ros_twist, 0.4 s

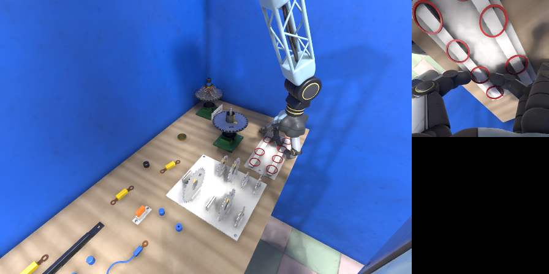R 532 -282 9, -1 0 -100, 96 -27 -1, 33, tips 0 -30 158, 30 122 160, 0 27 160, -30 125 157. Camera 184 282 597, 64 -39 -66, -53 -85 -1

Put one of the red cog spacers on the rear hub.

twist: {linear: {x: 0.000, y: 0.000, z: 0.000}, angular: {x: 0.00, y: 0.00, z: 0.00}}
gripper: {position: 0.017}
thumb: {thumb_x: 0.000, thumb_y: -0.002, thumb_z: -0.002}
index: {index_x: 0.000, index_y: -0.024, index_z: 0.022}
middle: {middle_x: 0.000, middle_y: -0.006, middle_z: -0.005}
ring: {ring_x: 0.000, ring_y: -0.019, ring_z: 0.016}
